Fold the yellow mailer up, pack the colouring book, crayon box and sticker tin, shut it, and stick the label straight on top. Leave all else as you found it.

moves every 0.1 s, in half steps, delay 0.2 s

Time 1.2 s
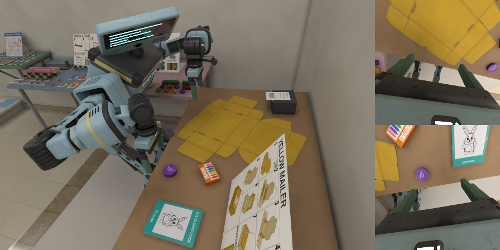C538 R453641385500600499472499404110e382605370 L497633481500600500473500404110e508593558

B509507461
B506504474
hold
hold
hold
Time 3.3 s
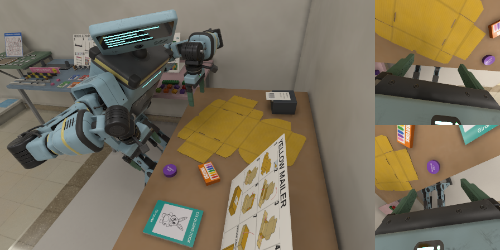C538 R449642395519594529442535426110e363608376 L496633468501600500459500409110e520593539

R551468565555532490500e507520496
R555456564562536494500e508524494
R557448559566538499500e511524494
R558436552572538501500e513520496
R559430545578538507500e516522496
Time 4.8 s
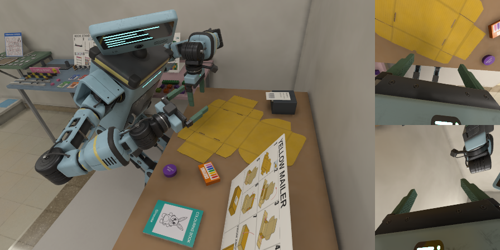C538 R497599415581480556442458569110e378626373 L496633468501600500459500409110e520593539

R568548466602516559500
R561566473600518564500
R554580483599518565500
R542590494593520565500e541498499
R528592503589522564500e538490499
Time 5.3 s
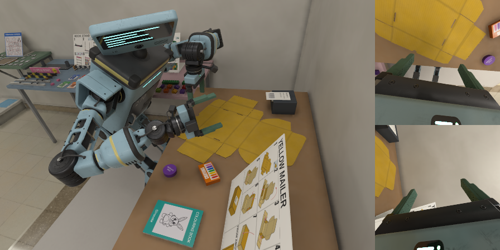C538 R516613405598495520498401488110e390629372 L496633468501600500459500409110e520593539

R514582508582524562500e540488500
R504576513576526559500e535482499
R494568517569530558500e537480500
R486560517561534555500e534478500
R477554520555534552500e528480500
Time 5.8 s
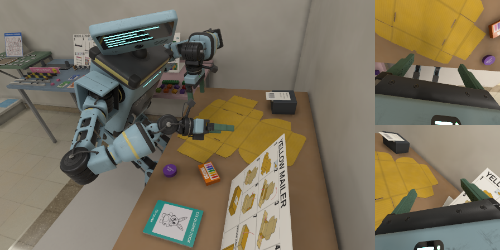C538 R520636407591540510531449420110e400626371 L496633468501600500459500409110e521593539

R469548520550536549500e527478501
R463542520544536549500e528476503
R458538520537536548500e525476503
R453532518531536548500e527476504
R452526517526536545500e523476503
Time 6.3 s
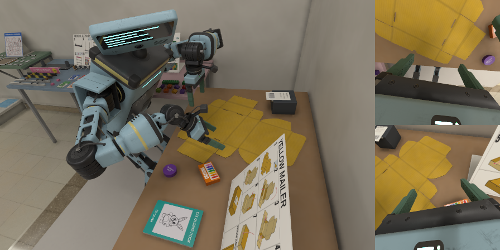C538 R512648412570571509514498401110e406621372 L496633468501600500459500409110e521593539

R451520516520534542500e520476503
R448516513516534541500e523478506
R449510511511532540500e518474504
R451506510507530535500e516474504
R453502507504528533500
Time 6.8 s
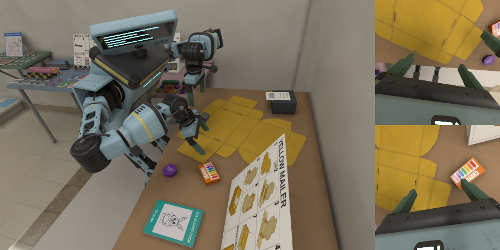C538 R498654416539592507476517404110e412615373 L496633468501600500459500409110e521593539

R456502504501526530500
R460498503500522525500e513486504
R465496501500520523500e510482504
R467494501499518521500e510484504
R475494500497514517500e510486504
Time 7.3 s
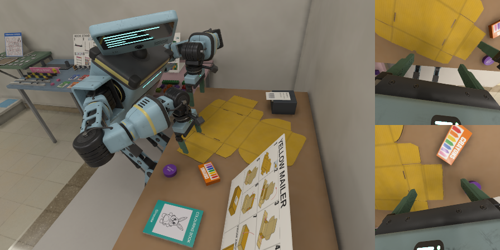C538 R486654418514599503450509414110e416610374 L496633468500600500459500409110e521593539

R480496500499510513500e506492503
R483496500499508510500e500492500
R489498500497506506500
R494500500
hold
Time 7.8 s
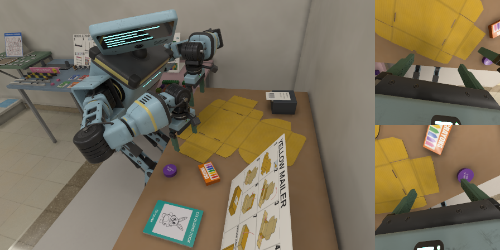C538 R480652418501600500440501420110e417606374 L496633468501600500459500409110e520593539

R500500500501500501500
hold
R500500500500500500500
R500502500500500500460 L511502511500502500460
R500512500500500500460 L550512544500504500460
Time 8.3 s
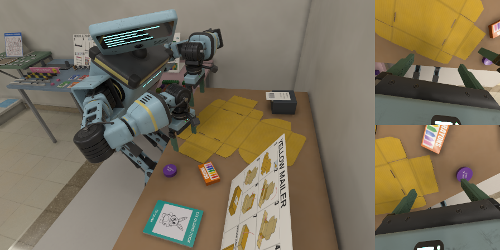C538 R479653418500600500439500421110e417606375 L496633468501600500459500409110e521593539

R501520501500500500460 L584522575500506500460
R501524501500500500460 L596528588500508500460
R500524500500500500460 L598526586500510500460
R499524499500500500460 L596524585500510500460e513522598
R500524500499500499460 L595526586500510500460e507520595
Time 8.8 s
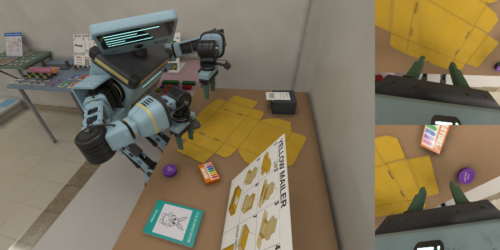C538 R480658418500600500439500421044e417608374 L517639486500600500453500412047e527600561

R500524500500500500471 L596526588500508500468e499520586
R500522500500500500500 L598524586500508500500
R500524500 L596526585501508499500
R500524500 L596526585501508499500
R500524500 L595526586500510500500
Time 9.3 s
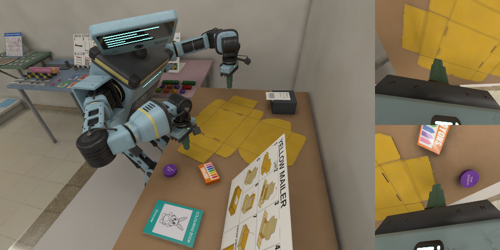C538 R480664418500600500439500421000e417611374 L543646510500600500446500416000e527606584

R500524500 L593532585500510500500e490516544
R499524501 L586552575501508499500e490516535
R500524500 L568578559501506499500
R500524500 L538606532
R500522500 L514610511
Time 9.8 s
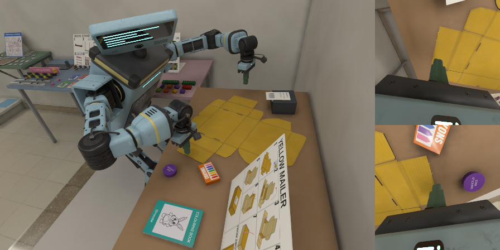C538 R479671418500600500439500421000e417614374 L566658532500600500439500421000e524612595

L501566501
L499518499
hold
R500500500
R499506499 L500506500
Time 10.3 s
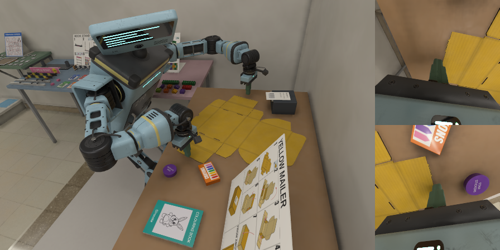C538 R479673418500600500439500421000e417616374 L568673533500600500439500421000e524619596

R493524499 L497524500
R490536499 L496536501
R494532497 L497532500
R499518499e500500500 L500520500
R500508500 L500508500e501498499
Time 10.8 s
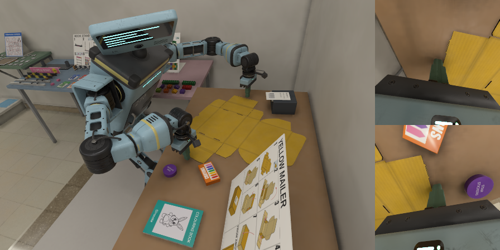C538 R478679418500600500439500421000e416618374 L567679533500600500439500421000e524621596

L500508500e501496499
Le500498500
hold
hold
R504504504 L497504497
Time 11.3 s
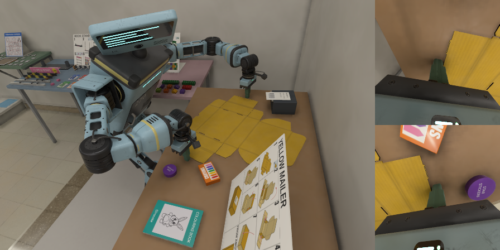C538 R478679418500600500439500421000e416617374 L567679533500600500439500421000e524621596

R507500507 L494500492
R508500511 L492500489
R507500510 L493500490
R506498506
L497498494
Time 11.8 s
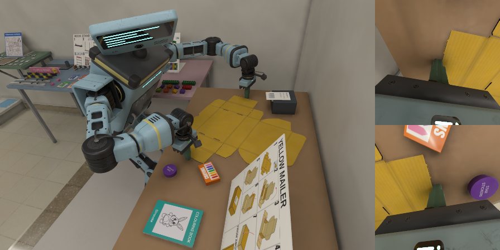C538 R479679419500600500439499421000e418617374 L566679532500600500439501421000e524621596

R504494504 L497494494
R503490506 L496490496
R503484506 L494484494
R504478507 L496480493
R506472508 L494474489
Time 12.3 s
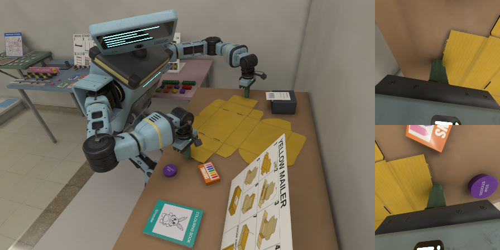C538 R479678419499600499439499421000e418617374 L566678532501600501439501420000e524620596

R507470510 L493468487
R511466514 L489464483
R516464518 L484464479
R520466525 L480466475
R521468530 L477470469
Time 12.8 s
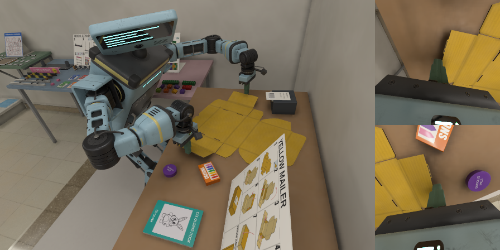C538 R481670421499600499439499421000e420614375 L565670530501600501440501420000e524618595

R524476533 L476478467
R521486530 L477486469
R513494516 L487496482
R500498500 L500500500e499494504
R483494477 L517496523e497492511
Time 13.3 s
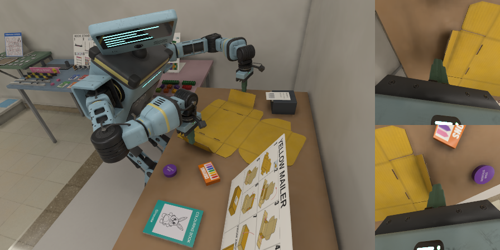C538 R485663427500600499439499421000e428611378 L560663524501600501439501421000e526615592

R472492460 L531492537e493494521
R470492453e446494480 L538490541
R480492452e453492484 L542492531
R527496459 L547496484
R576502466 L551502435
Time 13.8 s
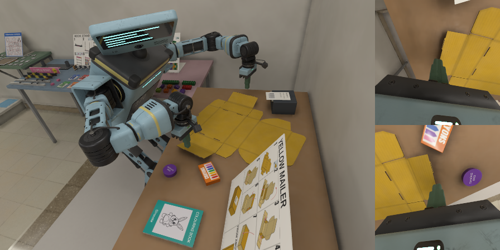C538 R480662419500600500439500421000e419610375 L567661531500600500439500421000e525614595

R600506473 L552506408
R600510482 L545512407
R589524504e572508535 L518526411
R575540524e564512535 L494542421
R545550523e542518525 L490550451
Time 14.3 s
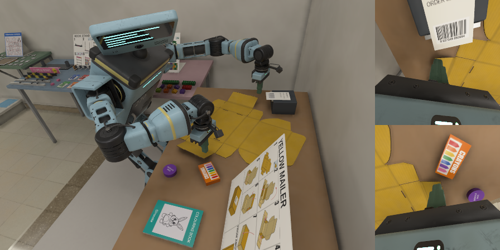C538 R501663412499600500439500421000e430611379 L579663513499600500439500421000e529614573

R518552513 L494550477
R506548506 L496546493
R500544503 L497544500
R500532500 L500532500
R500520500 L500520500
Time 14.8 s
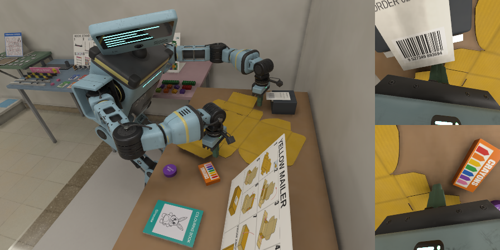C538 R509676415500600500439500421000e440616385 L577676504500600500439500421000e529620563

R500508500 L500508500
hold
hold
R500506500
R500508500
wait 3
R510504507 L493502490
R518500513 L487500482
